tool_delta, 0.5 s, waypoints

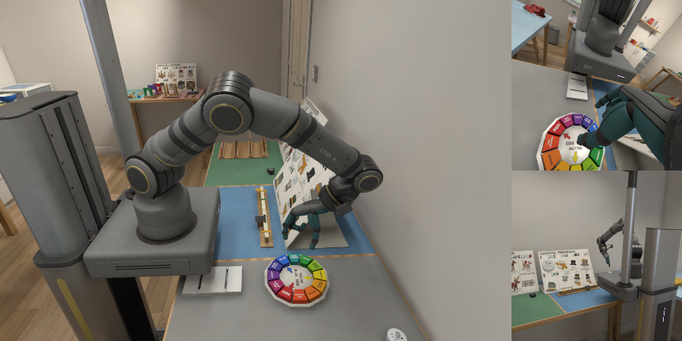R 93 455 498, -16 95 -27, -86 1 52, 37, tips 12 6 104, 13 73 106, 5 36 62. Base. Camera 1386, -1 47 88, 100 2 0

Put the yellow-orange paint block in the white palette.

done
